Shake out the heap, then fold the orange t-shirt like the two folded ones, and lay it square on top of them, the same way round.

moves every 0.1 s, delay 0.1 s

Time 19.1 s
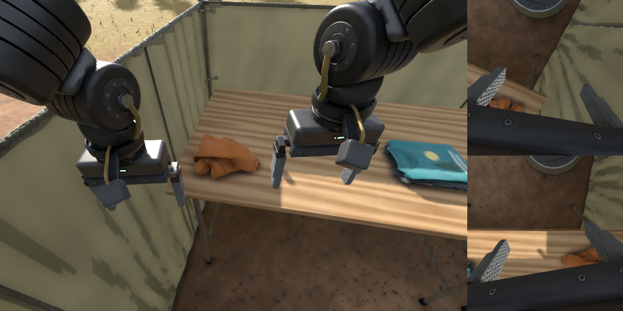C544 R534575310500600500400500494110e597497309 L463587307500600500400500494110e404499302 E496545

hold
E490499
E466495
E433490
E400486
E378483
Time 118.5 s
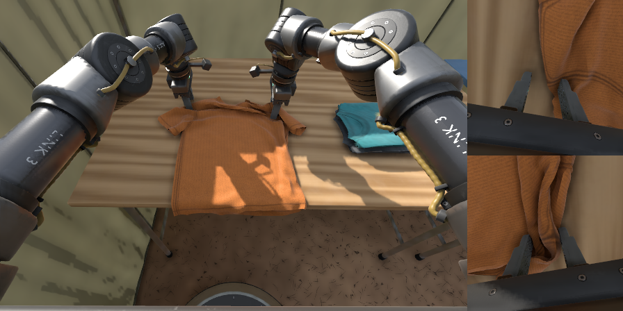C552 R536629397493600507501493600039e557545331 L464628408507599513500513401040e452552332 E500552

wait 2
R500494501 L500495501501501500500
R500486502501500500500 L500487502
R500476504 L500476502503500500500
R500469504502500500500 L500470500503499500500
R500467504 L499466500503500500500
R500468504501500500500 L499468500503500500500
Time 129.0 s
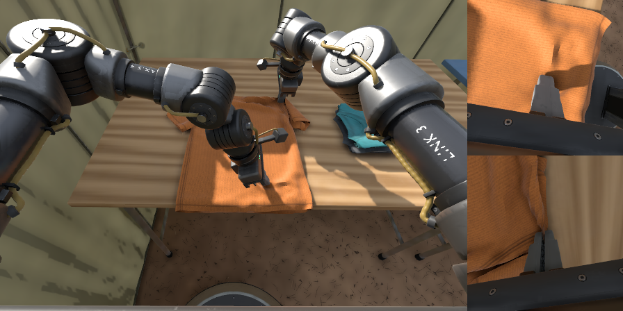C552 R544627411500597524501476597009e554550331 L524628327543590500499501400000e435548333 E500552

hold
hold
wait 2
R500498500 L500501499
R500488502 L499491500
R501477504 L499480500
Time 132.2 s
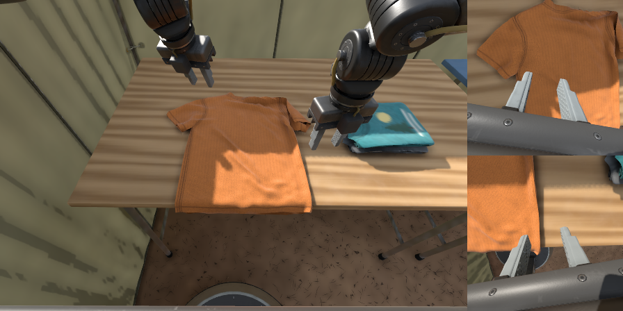C552 R554600330501600503599499512044e609508310 L482585379520593531595491469038e418517324 E500552

R500500473497511501500e507498495 L496499515501491499500
R500500484498506501500 L498499508501495499500
L499499503501498500503
hold
L500500500500500500500
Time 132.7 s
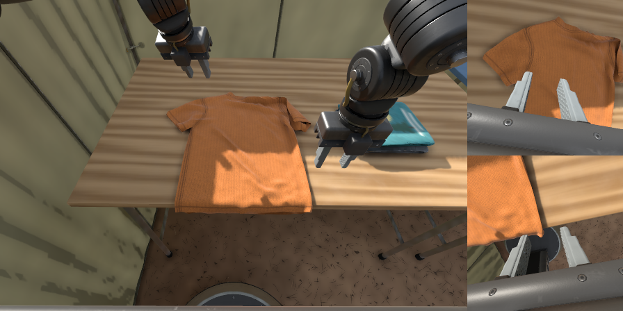C552 R554599321500600501600500499044e611507308 L480585384517592534597489480038e419518324 E500552

L500500500
hold
hold
R499503499 L510504500501503499500
R498506499 L520508500503506499497
R498508499500500501500 L532514501504509499500
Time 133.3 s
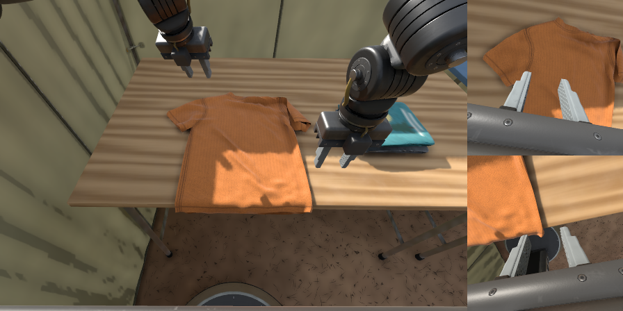C552 R554600321500600500600500499044e610508309 L483586384519592535597488477041e421519325 E500552

R498510499500500502500 L539516501505511499500
R498511498500500502500 L542518501506513499500
R498511498500500502497 L542518501506513498500
R497511498 L542519501506513498500
R497511498500500501500 L542518501506512498500
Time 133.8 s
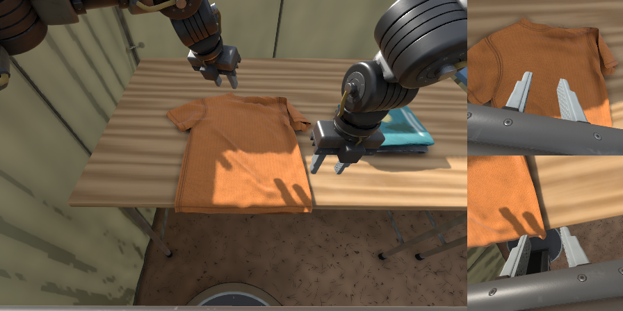C552 R553605320497600500600503499044e611512311 L500593385527588538590490458038e429525328 E500552

R498511498500500501500 L542518500506513498500
R498511498500500502500 L542518500506513498500
R498511498 L542518501506513498500
R497511498500500502500 L542518501506512498500
R497511498500500502497 L542518501506512498500e529516501
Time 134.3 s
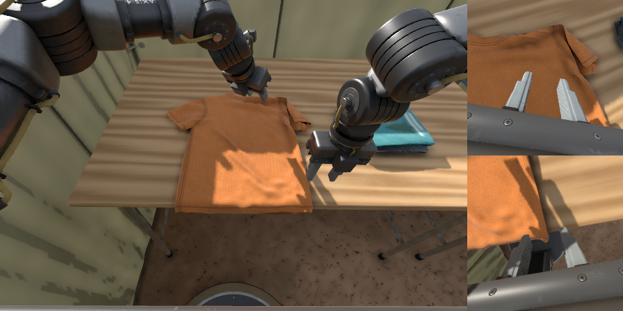C552 R552611319495600500600505499041e611518313 L525604385540583539577493436038e444535331 E500552

R497511498 L542518501506512498500e530514499
R498510499500500501500 L542518501506513498500e530517498
R498510499 L541517501506512498500
R498509499500501501500 L535515500505510498500
R498507499 L526511500504508499500
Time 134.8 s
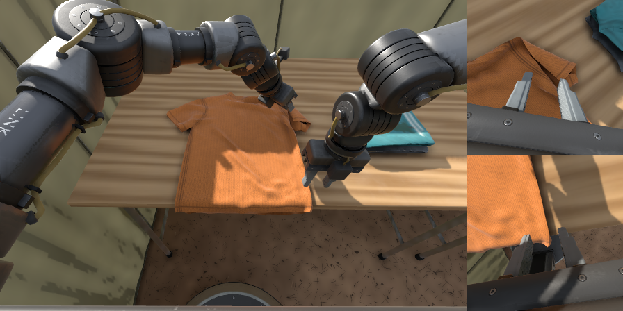C552 R550617318493600500600507499038e611522315 L547613386551578537561498421038e460544329 E500552

R499503499500500501500 L513505500
L504501500
hold
R499500500
hold
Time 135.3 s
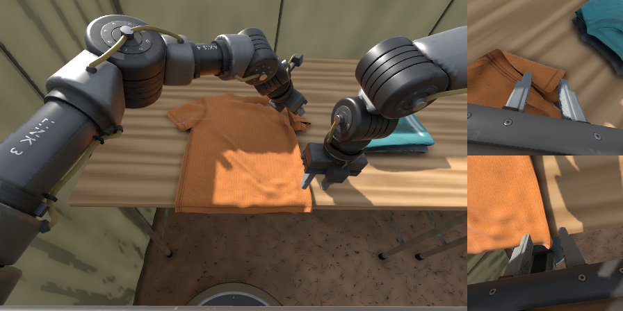C552 R550618318491600500600508498038e611523316 L552615386553577536557500418038e463546329 E500552

hold
R500503499 L501504501
R499508499500500500497e498503503 L502508502
R499513499 L504513503500501500500
R499516499 L505515504
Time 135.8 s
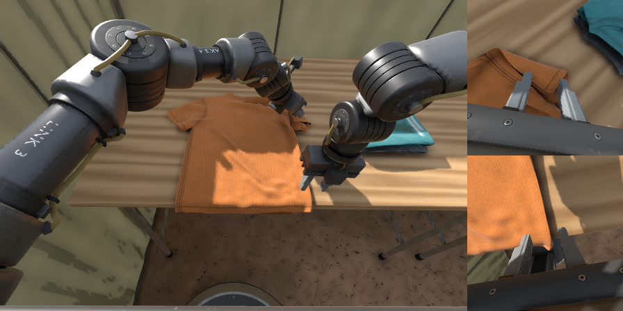C552 R550621318491600500600509499036e611524316 L552618386553577536557500418038e464547329 E500552

R499517498 L505517504
R499516498 L505516504
R499513499 L504513503
R500510499 L503510501
R500506499 L501505501501500500497
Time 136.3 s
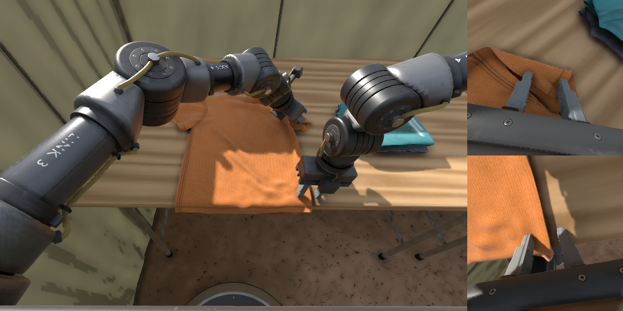C552 R549629318491600500600509498035e609531319 L555626388553577536556500417038e469554327 E500552

hold
hold
hold
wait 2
R499502499500500501493 L500500500500500500494
R498502499500500501487 L500500500500500500490
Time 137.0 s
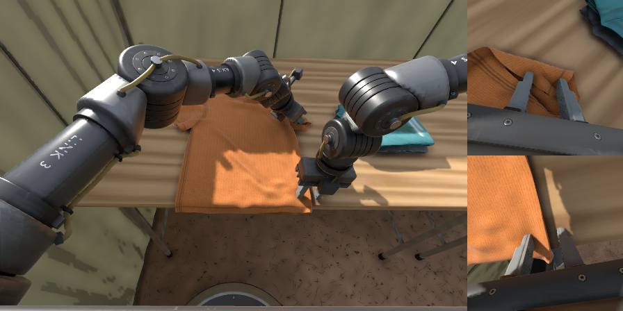C552 R549629318492600500600508498035e609532320 L555627388553576536556500417034e470555327 E500552

R497501499
R496501499500500501481 L500501501500500500490
R495501499 L499500501500500500490
R495501500500500501476 L500500500500500500496
R495501500 L500500500
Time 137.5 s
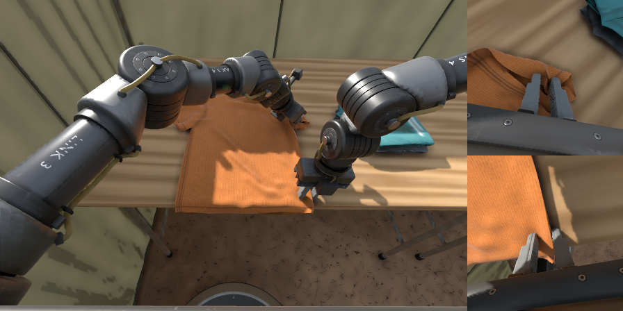C552 R548629317491600501600509499012e608532320 L555627389553576536556500417015e470555327 E500552

R497500500500500500495 L500501500500500500492
R497500500
R497501500500500500495
R497501500
R498500500
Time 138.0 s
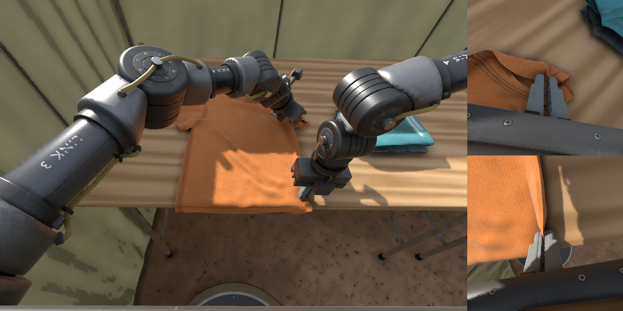C552 R547629317491600501600509499002e607532321 L555627388553576536556500417006e470555327 E500552

R498500500
hold
hold
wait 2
R500497500 L502495502
R499494500500500499500 L503488504
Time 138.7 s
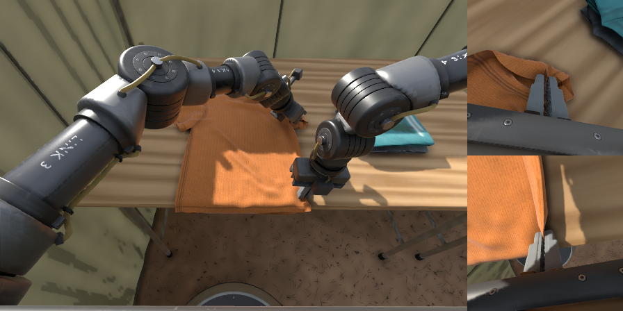C552 R546629317491600501600509499002e606531321 L555626389553576536556500417006e470555327 E500552

R497490500500500498500 L504481507
R495487499500500497500 L503477508
R494486500500500496500 L500475509499499500500
R493488500499500496500e480484502 L496477509499498500500
R491489500499500495500 L491477510499498501500
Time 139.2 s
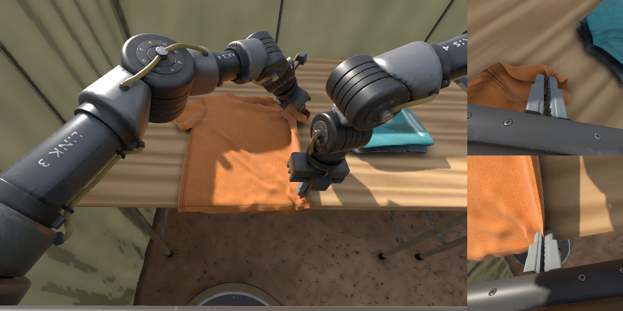C552 R544623318496600500600504499002e600525322 L556615393553577536557500418006e474549325 E500552

R490489500500500494500 L485479510499497502500
R488490500500500494500 L481481509
R487491500500500494500 L479484507499497501500
R487493499500500494500 L478487506499497501500
R487495499500500494500 L477490506499496502500
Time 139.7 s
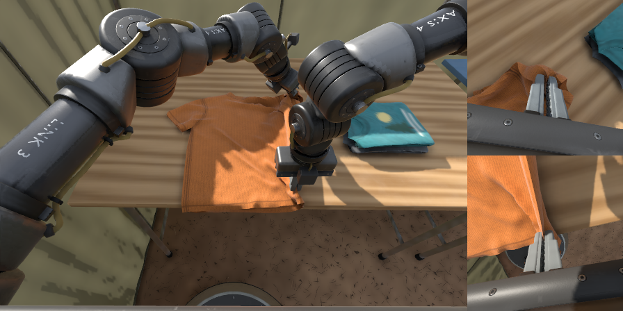C552 R538618318507600500600493498002e585518323 L546606397549579537561499421006e468542327 E500552

R487496499500500494500 L475493505499496502500
R487496500499500494500 L475494504499496501500
R488497500499500494500 L477496503499497501500
R490499500500500496500 L482498502500498501500
R495500499 L490500501500499501500
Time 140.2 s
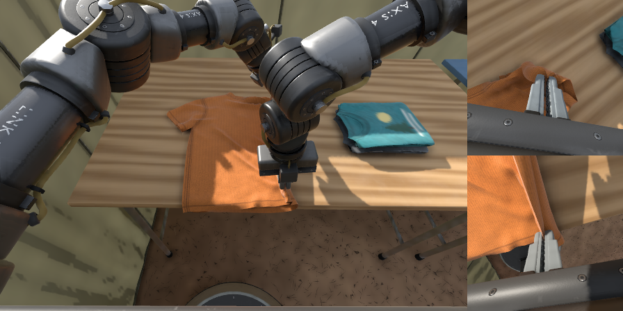C552 R532616318517599500599483499002e572516324 L535604399545580539565500424005e459538329 E500552

L497500500
hold
R500500500
hold
R499500500500500499500
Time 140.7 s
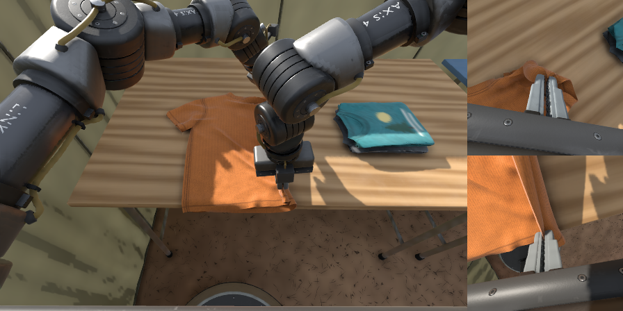C552 R531617318517599500599483498002e571516324 L534604399545581538565500424005e458538329 E500552

hold
R499500499500500499500 L495501500
R497501499500500497500 L489502500500499501500
R494502500500500495500 L481503500499498501500
R491504500499500494500 L476505500498498501500
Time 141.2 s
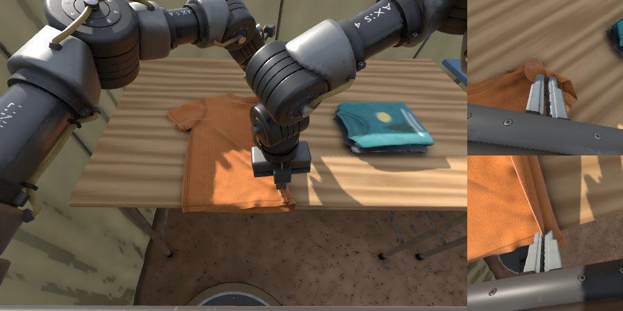C552 R530617318521598500598479498002e566516325 L530604399543581539566500425005e454537330 E500552

R490505500499500493500e469500498 L473508501498498502500
R491505500500500493500e467497496 L475510501498499502500
R492505499500500493500e466497494 L476512501498499502500
R492506499500500493500e469500495 L477513500498499502500
R492508500500500493500e469504495 L479516500498499503500
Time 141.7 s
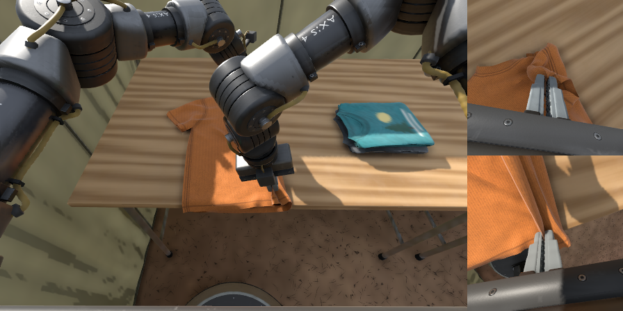C552 R525620318533594500594467499002e550516323 L517610399540584536568499427006e445539331 E500552

R492508500500500493500 L480519501498499503500
R492509499500500492500 L483522500
R493509499500500493500 L485522500499499501500
R494509499500500494500 L489521500
R496508500500500495500 L493517501
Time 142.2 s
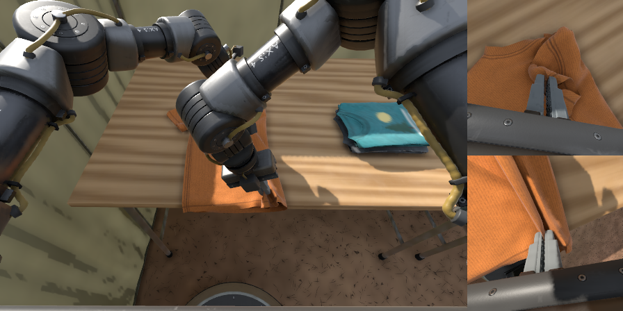C552 R521624318544590500590456499002e537521321 L509621399537586535569499428006e441544332 E500552

L497511501
R500502499500500499500
hold
hold
L500500500
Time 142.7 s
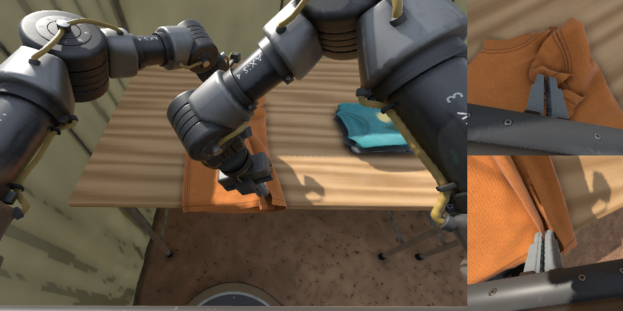C552 R521626318547588500588453499002e534522321 L508623399537586535569500428006e440546332 E500552

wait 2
L503495499
L507491497
L512486495
L515485494
R500500500 L518485495
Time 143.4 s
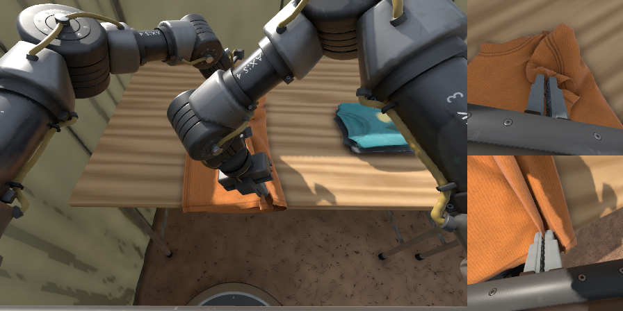C552 R521626318547588500588453499002e534522321 L512618397537586535569500428005e442542332 E500552

L519488495
L520490496500500501495
L521491496
L522493496
L522494496
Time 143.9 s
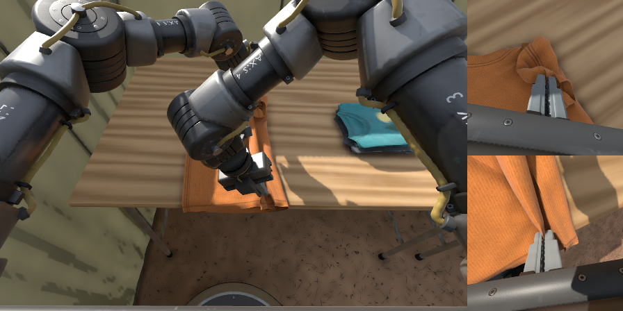C552 R521626318547588500588453499002e534522321 L522613395536587535569500428004e452540331 E500552

L520496497
L516498498
L508499499
L503500499
hold
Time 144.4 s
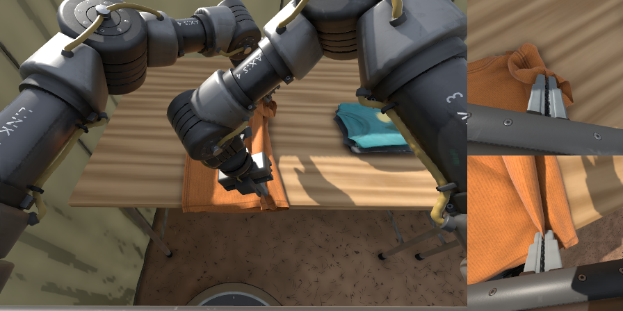C552 R521626318547589500589453499002e533522321 L529612394536587535569500428004e458540329 E500552

L500500500
hold
R501499500
R505497500500500502500 L505498499
R510495499500500505500 L511496499
R517492499500500509500 L518495499
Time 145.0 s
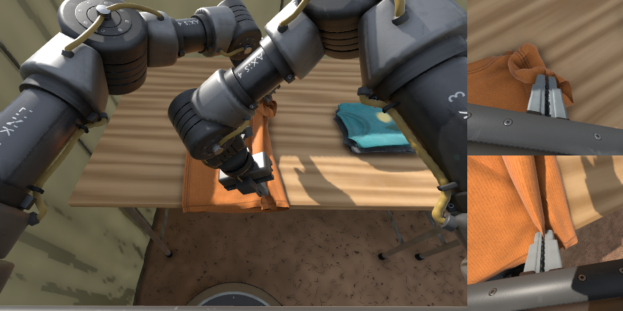C552 R522625318545589500589455499002e538521322 L530612394536587535569500428004e461540329 E500552

R522490499500500512500 L522494498
R524489499500500513500 L524493498
R522490498500500512500 L523493498
R517491498500500510500 L518493498
R513493499500500507500 L513495499
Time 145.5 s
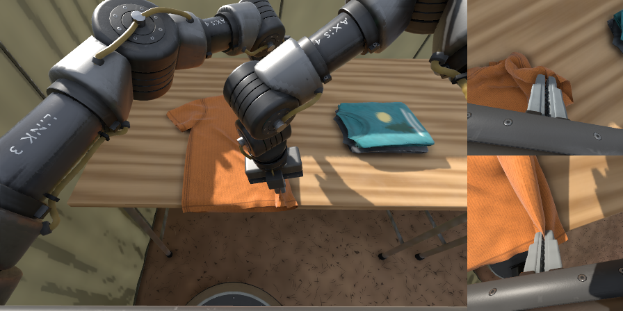C552 R533620317526597500597474499002e564514324 L541609393536587535569500428004e473540325 E500552

R507496500499500504500 L507497500
L503499500
hold
L500500500500500499500
hold
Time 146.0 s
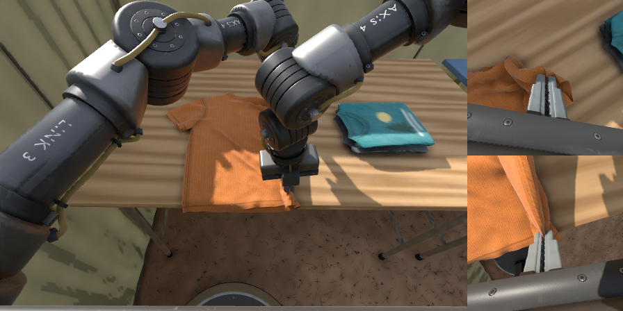C552 R535619317521598499598479499002e569514324 L544608393536587535569500428004e476540323 E500552

hold
hold
R497500500500500499500 L493500500
R494500500500500498500 L486500501
R490500500500500497500 L479499502
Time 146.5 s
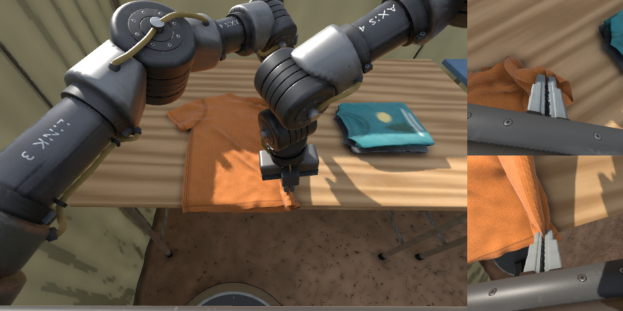C552 R534619317522598499598478499002e567514324 L542608393536586535569500428004e471540325 E500552

R489500500500500496500 L476499501
R489500499500500495500 L474500501
R489500499500500495500 L475500501
R489501500500500495500 L475501502
R489502501500500495500e473500496 L476503502
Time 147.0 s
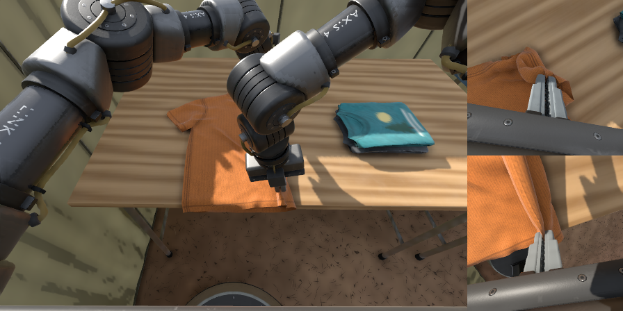C552 R529619317530596499596470499002e556515323 L530608394537586535569500428004e457537329 E500552

R489504500500500494500e470501495 L477508503
R489505500500500493500e470506496 L478512502
R490507500500500493500 L479516502
R491508500500500493500 L481518502
R493509499500500494500 L485520502
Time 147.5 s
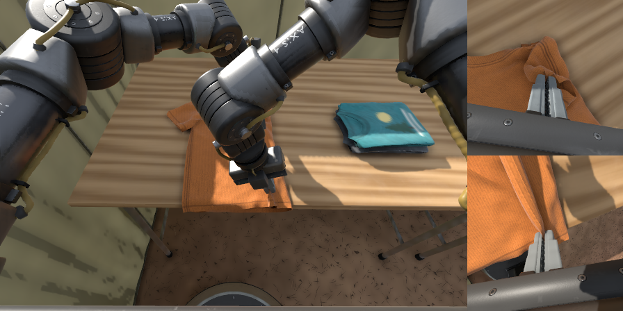C552 R524621317539592499592461499002e544517322 L520612395537586535569500428004e448539331 E500552

R494509499501500495500 L487521501
R496508500501500497500 L491518501
R497507500500500498500 L494515500
R498504500 L497508500
hold
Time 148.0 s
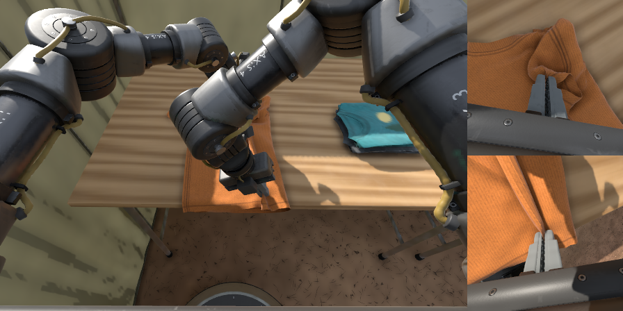C552 R521625317546589500589454498002e534522321 L514622396537586535569500428004e443545332 E500552

hold
hold
hold
R500499500500500499510 L500499500500500500510
R499499500500500499515 L499498500500500500516
R499498500
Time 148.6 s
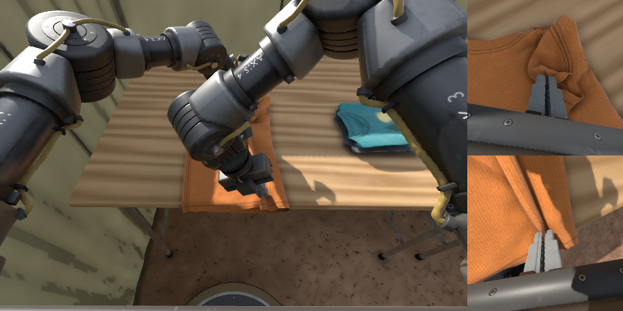C552 R521626317547588499588453499004e533522320 L513623396537586535569500428015e442545332 E500552

R499498500500500500515 L499498500500500500510
R499498500
R499498500 L500498500
hold
hold
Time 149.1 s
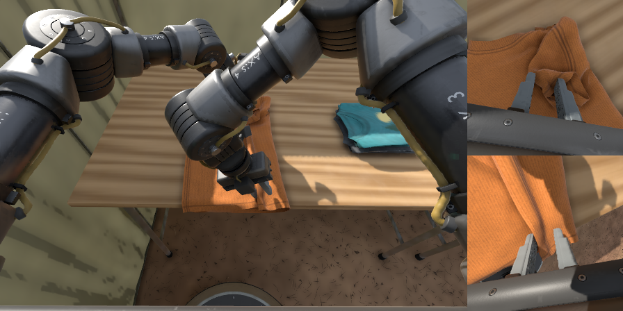C552 R520625317547588499588453499026e533521320 L513622396537586535569500428030e442545332 E500552

hold
R497493500500500503500 L496492499500500501500
R495487500500500505503 L493484498499500501503
R494484499500500506500 L492480497499500501500
R493484499500500507504 L493481496499500501504
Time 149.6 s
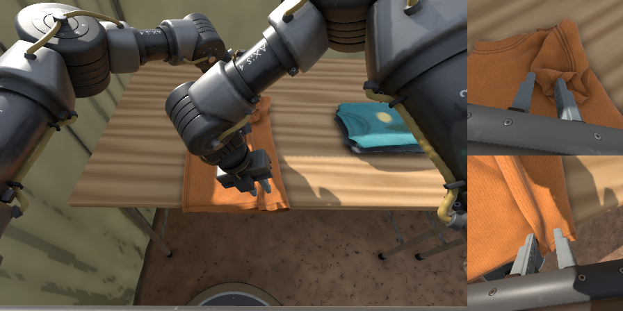C552 R519621317543590500590457499026e537518320 L511618395536587534569500428033e440541332 E500552

R493484500500500507500 L491481497499500502500e496480497
R494485500500500506500 L492483498e498483498
R496491500 L496488499499500501500
L498495499
R500500500
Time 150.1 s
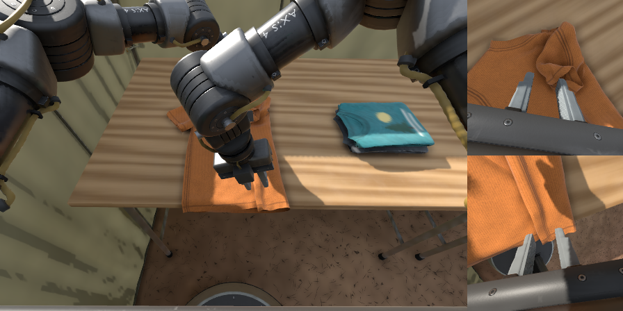C552 R516615317534594500594466498030e542513320 L508610394534588533569500428034e438535331 E500552

hold
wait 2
L501500499
hold
R500500499
hold
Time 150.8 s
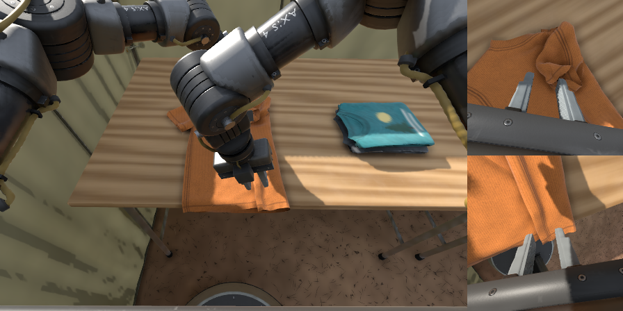C552 R516615317535594500594465499030e542513319 L508610394534588533569500428034e439535331 E500552

hold
hold
R505496502500500502500 L488495499498497500500
R511492505501500504500 L476489498497493500500
R517487508502500506500 L464482495495489501500
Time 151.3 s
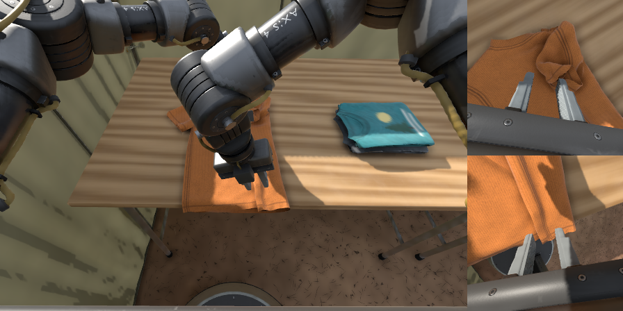C552 R517614317534594500594466499030e543512320 L506609394533589532570499429034e438534331 E500552

R520485511502499507500 L457480490494487502500
R520485514501499507500 L455480487493485502500
R518487518502500507497 L457483484493485501500
R514489520502500507497 L463487482493485501500
R511491521502500507500 L468490480493486502500
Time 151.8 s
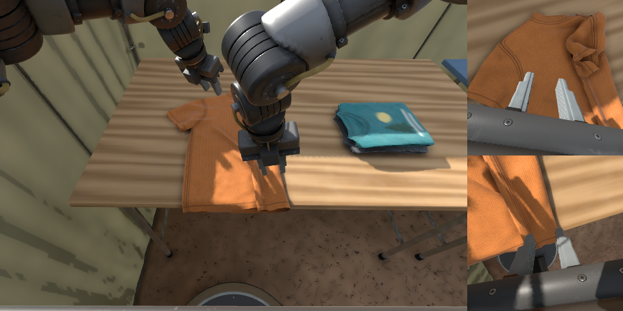C552 R526607324522597503597478498030e563507320 L485600389524592530585495448034e422527328 E500552

R507493523502499507500e524496497 L474494478492486502500
R503496525502499506500 L478498475492487502500
R500497528503500505500 L481500469492488501500
R498498532503500505500 L483501464493489501500e484488491
R498498537503500505500 L485502458492489501500e484485489
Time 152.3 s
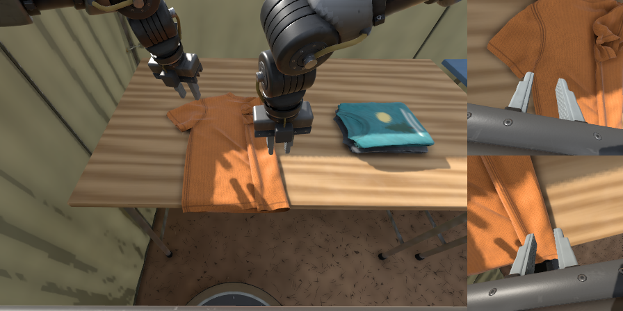C552 R529604336511599507599489499027e574506319 L472597376516596523595491470034e412523325 E500552

R498498539503500505500 L487503453492489501500e483489490
R497498540504500504500 L489504451492489501500e485489490
R496499541504499504500 L491504451492489501500e489487490
R495500540503499504500 L494505452492491501500e492492493
R496501539503500504500 L497506454493493501500e493498496
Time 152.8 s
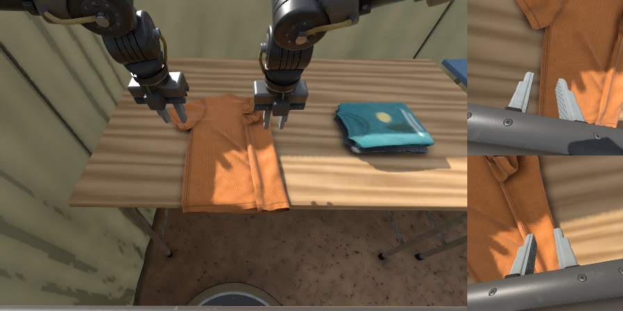C552 R528603356503599512600497499027e576509321 L466599353511599513599490491034e404516319 E500552

R495505538503500502500 L500509456494496501500e494503499
R494510537 L501513457494498500500e496504500
R492514537502500500500 L503516458495500500500
R492517536502500500500 L504518459495500500500
R493516530502500500500 L506517466496501500500
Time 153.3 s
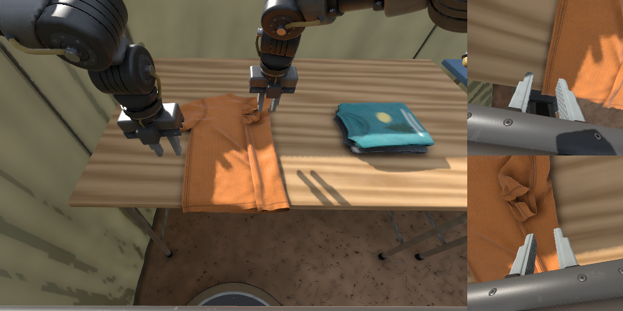C552 R525608378500599515600500499027e565519326 L465605328509600504600491499034e402518319 E500552

R494513523502500500500 L506513475497501500500
R496507512 L504507485498500500500
hold
L500500499
R500500500
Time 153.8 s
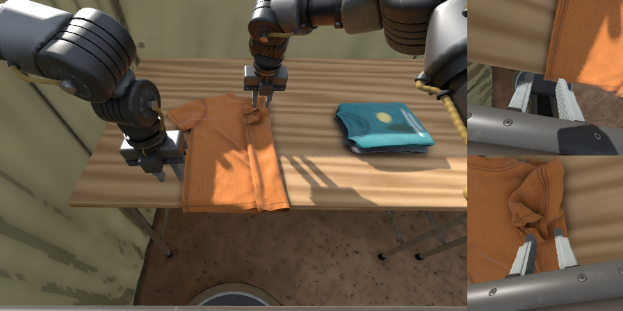C552 R523612386500599517600500499027e560524327 L467610319509600500600491499034e403520320 E500552

hold
hold
hold
R500504500
R500509500
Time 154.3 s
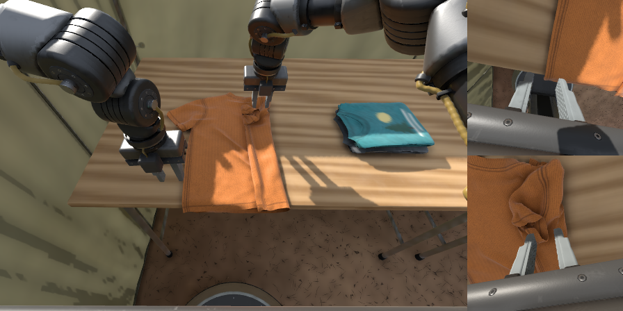C552 R523612386500598517600500499027e560524327 L467610319509600500600491499034e403520321 E500552

R500514500
R501517500e503514504
R501518500e503517505
R501518501500500500497
R500515500
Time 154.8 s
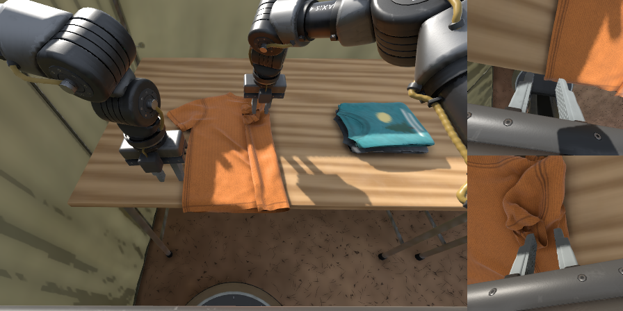C552 R523620386500599517600500499027e561531329 L467610319509600500600491499034e403520321 E500552

R500512500500500500497
R500506500
hold
hold
hold
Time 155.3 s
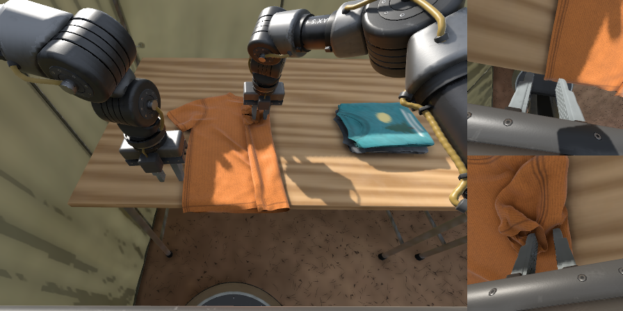C552 R523625387500599517600500499024e561533330 L467610319509600500600491499034e403520321 E500552

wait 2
R499500500500500500493
R499500500500500500490
R499500500500500500490
R499499500500500500493
hold
R499499500500500500495
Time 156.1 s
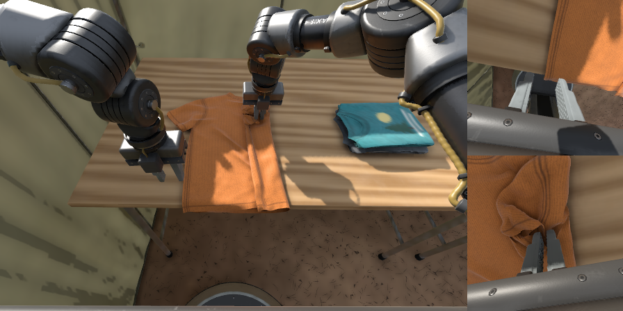C552 R523625387500599517600500499004e560533330 L467610319509600500600491499034e403520321 E500552

hold
R499500499
hold
hold
hold
